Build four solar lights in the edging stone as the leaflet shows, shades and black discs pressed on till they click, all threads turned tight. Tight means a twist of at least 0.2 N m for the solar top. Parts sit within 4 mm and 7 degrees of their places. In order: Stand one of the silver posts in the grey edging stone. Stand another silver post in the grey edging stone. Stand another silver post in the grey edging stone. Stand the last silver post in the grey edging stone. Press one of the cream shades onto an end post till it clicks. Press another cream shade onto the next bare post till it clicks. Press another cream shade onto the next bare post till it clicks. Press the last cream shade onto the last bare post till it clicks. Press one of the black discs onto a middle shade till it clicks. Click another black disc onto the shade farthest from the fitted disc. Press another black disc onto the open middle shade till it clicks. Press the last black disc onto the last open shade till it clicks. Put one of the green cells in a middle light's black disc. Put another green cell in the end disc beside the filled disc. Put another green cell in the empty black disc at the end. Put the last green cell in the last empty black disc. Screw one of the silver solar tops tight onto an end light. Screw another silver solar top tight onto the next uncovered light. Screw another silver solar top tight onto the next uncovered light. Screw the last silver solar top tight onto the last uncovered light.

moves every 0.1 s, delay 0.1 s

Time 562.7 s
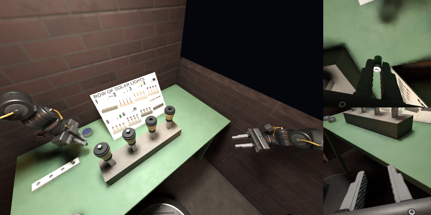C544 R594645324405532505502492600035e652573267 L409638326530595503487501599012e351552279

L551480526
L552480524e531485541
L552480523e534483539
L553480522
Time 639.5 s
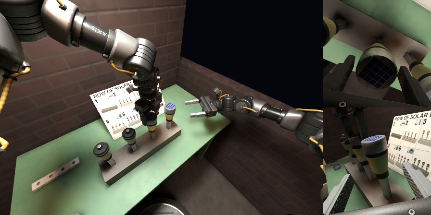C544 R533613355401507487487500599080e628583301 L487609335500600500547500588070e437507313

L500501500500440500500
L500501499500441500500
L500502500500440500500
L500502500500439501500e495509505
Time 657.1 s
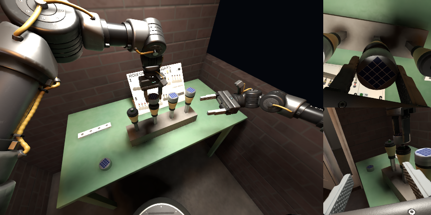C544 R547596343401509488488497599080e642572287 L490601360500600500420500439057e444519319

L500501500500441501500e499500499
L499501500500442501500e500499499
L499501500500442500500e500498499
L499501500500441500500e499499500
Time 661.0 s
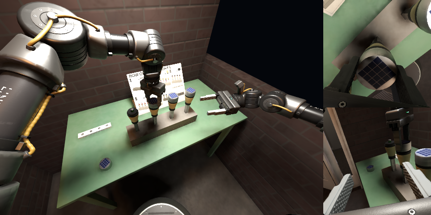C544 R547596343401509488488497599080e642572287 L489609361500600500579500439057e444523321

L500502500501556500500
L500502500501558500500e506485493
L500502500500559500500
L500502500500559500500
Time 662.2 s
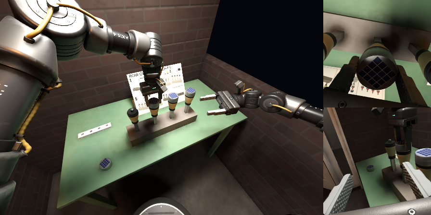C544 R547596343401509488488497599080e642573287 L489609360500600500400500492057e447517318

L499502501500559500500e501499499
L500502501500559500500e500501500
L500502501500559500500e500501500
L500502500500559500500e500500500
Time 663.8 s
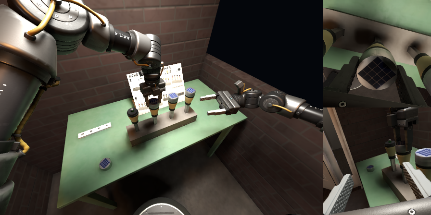C544 R547596343401509488488497599080e642573287 L489610361500600500590500544057e450513315

L500502500501500500513
hold
hold
L500501500500499500500
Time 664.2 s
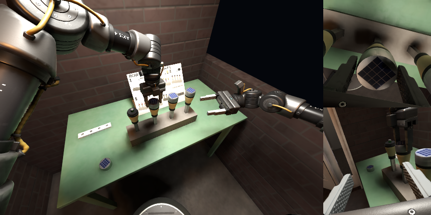C544 R547596343401509488488497599080e642573287 L489610361500600500590500543070e450513315

hold
L500500500
L500501500500488500500
L500501500500466500500
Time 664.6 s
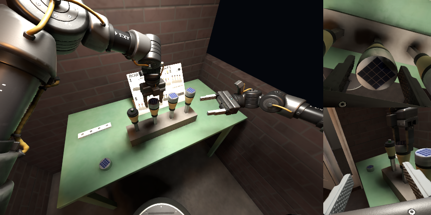C544 R547596343401509488488497599080e642573287 L490610361500600500585500553070e449513316

L499501500500448500500
L499502500500441500500
L499501500500440500500
L500501500500440500500
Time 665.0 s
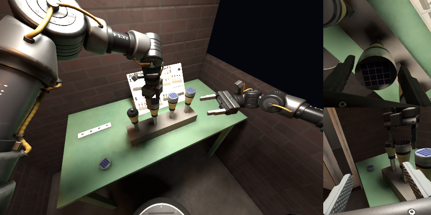C544 R547596343401509488488497599080e642573287 L489610361500600500521500598070e446518318

L500501500500440500500
L500502500500441500500
L500501500500441500500
L500501500500441500500
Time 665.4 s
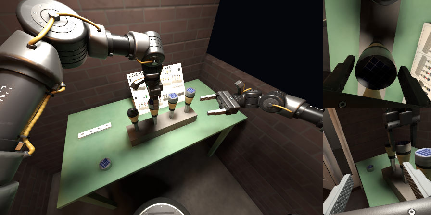C544 R547596343401509488488497599080e642573287 L489610361500600500442500582070e444524321

L499501499500441500500e499504502
L500501499500441501500e501499499
L500501499500441501500e502496498
L501501500500440500500e500500500
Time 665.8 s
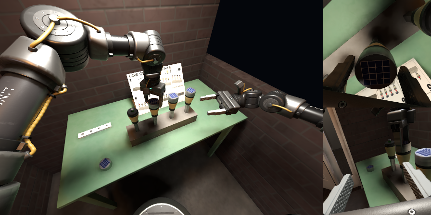C544 R547596343401509488488497599080e642573287 L489610360500600500401500514070e444525321

L500501500500441500500e499500500
L499501500500440500500e499500500
L499501500500440500500e499500500
L500500500500439500500e499498499
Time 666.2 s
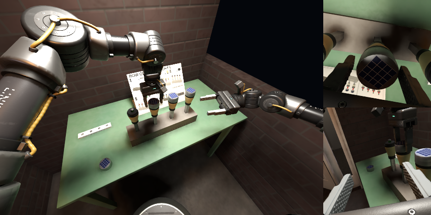C544 R547596343401509488488497599080e642573287 L489610361500600500422500437070e443525321

L500501500500440500500
L500501499500440500500e500500500
L500502500500440500500e500497499
L500501500500441500500e501497499
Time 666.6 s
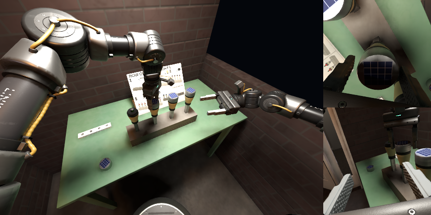C544 R547596343401509488488497599080e642573287 L489610361500600500494500400070e443525321

L500501499500452500493
L500501500500472500500e499501500
L499501500500488500493
L500500500500497500493
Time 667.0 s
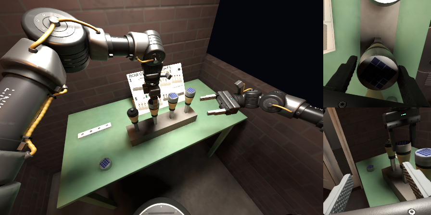C544 R547596343401509488488497599080e642573287 L489610361500600500529500404063e443525322

hold
L500501500500501500493
hold
L499501500500500500493
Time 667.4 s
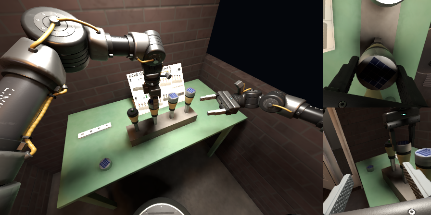C544 R547596343401509488488497599080e642573287 L489610361500600500530500404058e443525322

hold
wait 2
L500501500500523500500
L500501500500546500500
L500501499500560500500
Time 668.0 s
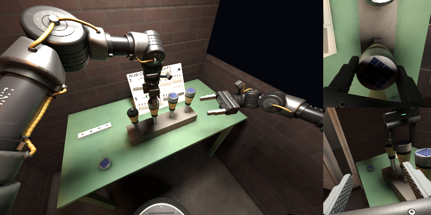C544 R547596343401509488488497599080e642573287 L489610361500600500491500400058e443524321

L500501500500561500500e506485493
L500501500500561500500
L499501500500561500500
L499501500501561500500
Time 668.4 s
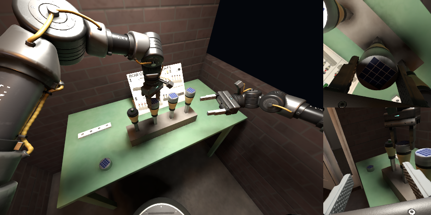C544 R547596343401509488488497599080e642573287 L489610361501600499420500440058e446519319

L499501500501561500500e505492496
L499501500501561501500e503497498
L500501500501560501500e502500500
L499501501500560501500e500501500
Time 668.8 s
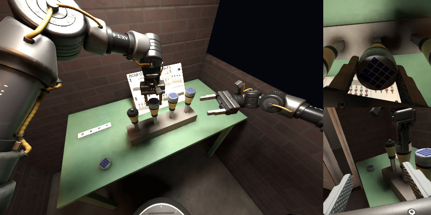C544 R547596343401509488488497599080e642573287 L489610360500600500400500509058e446517318

L499501501500560500500e501500500
L499501500501560500500e501498499
L499501500501560500500e501498499
L500501500501561501500e501500500
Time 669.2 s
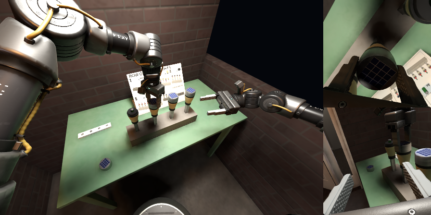C544 R547596343401509488488497599080e642573287 L489610360501600499447501585058e447517318

L500501501501562501500e501500500
L500501501501561500500e501499499
L499501501501558500500e500498499
L500501501501545500500
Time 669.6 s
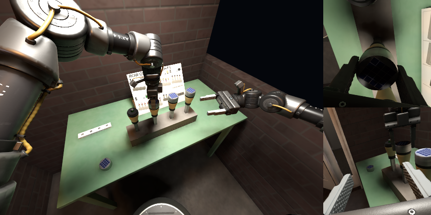C544 R547596343401509488488497599080e642573287 L489610360500600499525501597058e447518318

L500501501501531500500e500499500
L500501501501521500500
L500501501501519500500e498500500
L500501501501520500500
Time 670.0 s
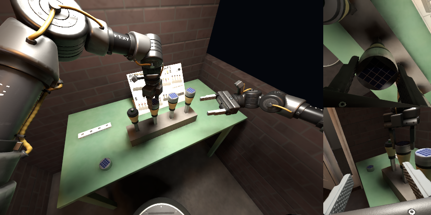C544 R547596343401509488488497599080e642573287 L489611360500600499550501586058e447517318

L500501501501519500500
L500501501501515500500
L500501500501511500500
L500501500500499500500
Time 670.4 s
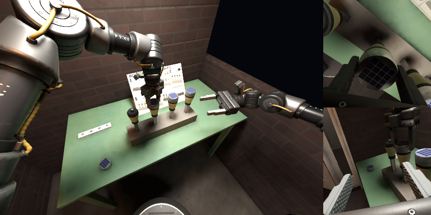C544 R547596343401509488488497599080e642573287 L489611360499600500567501574058e448517317

hold
hold
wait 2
L500501500500500500515
hold
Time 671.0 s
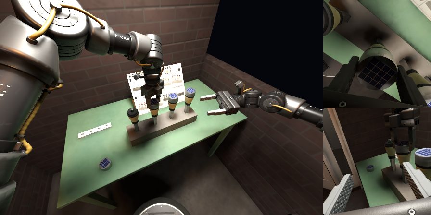C544 R547596343401509488488497599080e642573287 L489611361499600499564501577058e448517317

hold
hold
hold
hold
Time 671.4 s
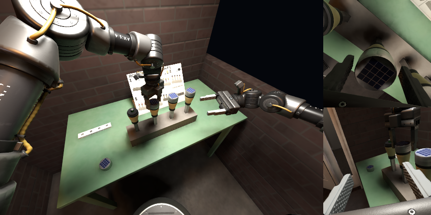C544 R547596343401509488488497599080e642573287 L489611361499600499564501577073e448517317

hold
L500490500
L497479499500498500504
L483472497500492500500
L466475493500486500500
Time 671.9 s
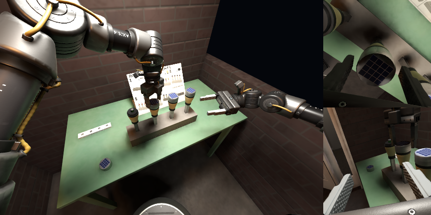C544 R547596343401509488488497599080e642573287 L488605360499600499562501578077e446512315

L451484488499481500500
L445494483499480501500
L445505478499479501500
L447511474500479501500
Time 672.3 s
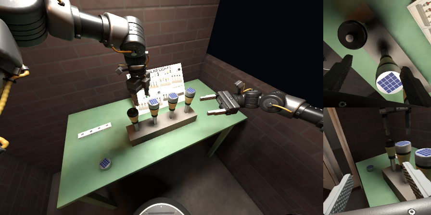C544 R547596343401509488488497599080e642573287 L467600354499600499538502593077e426508313

L450517470499479501500
L453521467499479501500
L457527465500479501500
L461530464500479500500
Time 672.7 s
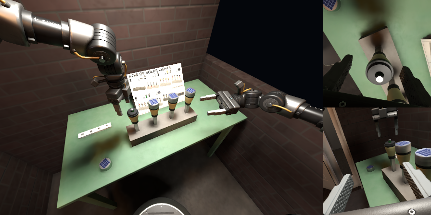C544 R547596343401509488488497599080e642573287 L448608342499600498509502600077e404511310

L465533463500479500500e454526493
L468535462500480500500e459529493
L472539461500480501500
L476541461500480500500e469534495
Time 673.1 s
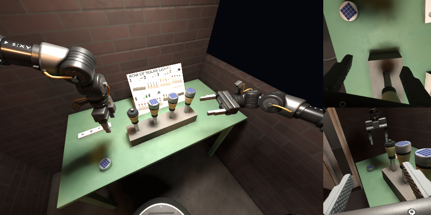C544 R547596343401509488488497599080e642573287 L435621327499600499481501598077e387521307

L479543461500480500500e469541496
L482544462501481500500
L485546463501482500500e480545498
L489545467501483500500e482548498
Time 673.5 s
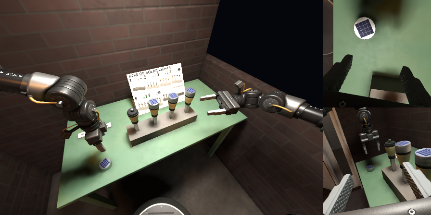C544 R547596343401509488488497599080e642573287 L429636314499600499458500591077e377538306

L493540475500486500500e488542499
L497530484501490499500e496526500
L499517493501495500500e499512501
hold
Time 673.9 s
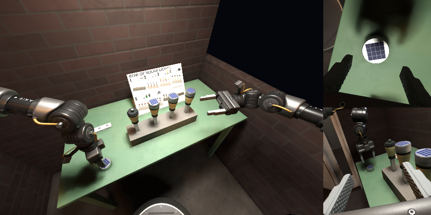C544 R547596343401509488488497599080e642572287 L426650304500600500443500582077e374551306

L500501500
hold
hold
L500510500
L500519500
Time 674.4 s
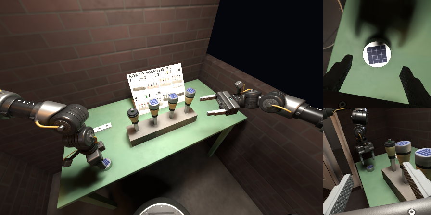C544 R547597343401509488488497599080e642573287 L426652304500600500443499582077e374552306

L499527499
L499528500e496526499
L499526500500500499500e494528494
L500522500
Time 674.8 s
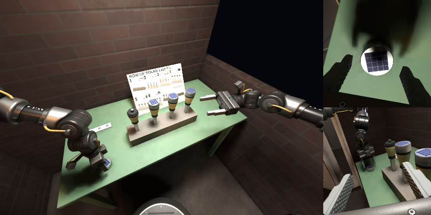C544 R547596343401509488488497599080e642572287 L426662304500600500443500582077e373562305

L500517500
L500513499500500500460
L500508500500500500460
L500504500500500500460
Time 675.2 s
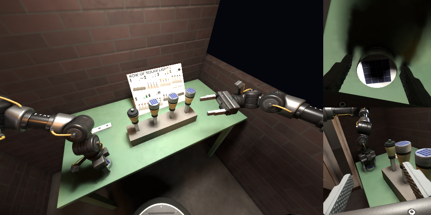C544 R547596343401509488488497599080e642573287 L426667304500600500443500582075e373567305

L500502500500500500460
L500501500500500500490
L500501500500500500490
L500501500500500500490
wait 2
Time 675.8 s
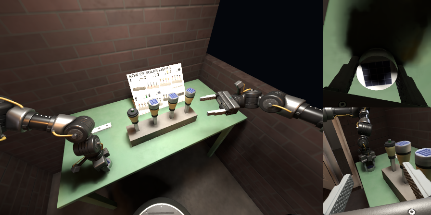C544 R547596343401509488488497599080e642573287 L426668304500600500443500582058e373567305

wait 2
L500492500500499500500
L500481501500497500500
L503466506500492501500
L506457510500488502500
L510451515500485503500
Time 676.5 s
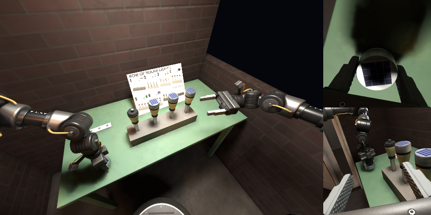C544 R547596343401509488488497599080e642573287 L427656306499600500435500576058e374558306

L513451519500484502500e517454510
L515452522500484502500e517455508
L516454523500485501500e517459505
L518455524500485501500e519461504
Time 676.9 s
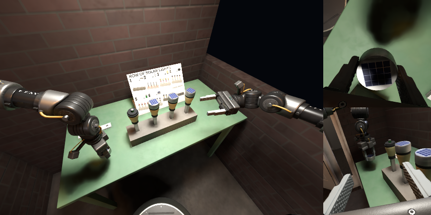C544 R547596343401509488488497599080e642573287 L432636314497600500420498560058e380541309

L520456525501485501500e524454503
L522458526501485501500e526456502
L523458528501486500500e525463501
L525461529500486499500e524472502
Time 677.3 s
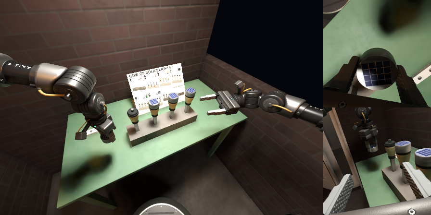C544 R547596343401509488488497599080e642573287 L440619325496600500410496543058e389525310

L526463530500486499500e526474502
L528467531500486499500e533471501
L532469533501486499500e536473502
L534474534501486498500e537482505
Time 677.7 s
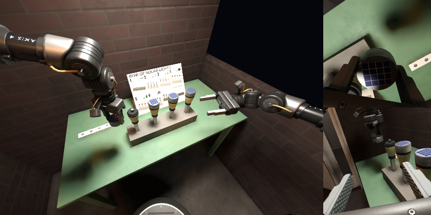C544 R547596343401509488488497599080e642573287 L452604337497600500403498524058e402514311

L534482533501487498500
L526496526501490498500
L517507516501490499500
L508509508501477499500
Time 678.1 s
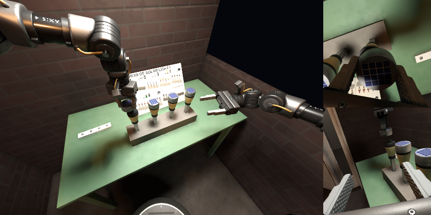C544 R547596343401509488488497599080e642573287 L463601347500600500400500509058e413514314

L502504502501461499500e502503502
L499501500500452499500e500498499
L499500499500451500500
L500501499500450500500e500501501
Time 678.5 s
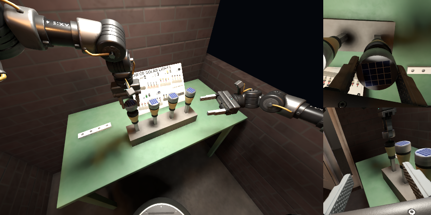C544 R547596343401509488488497599080e642572287 L463602348500600500408500460058e414515315

L500502500500449500500e501498499
L500501500500450500500
L500501500500450500500e500502501
L500501499500450500500e500498499
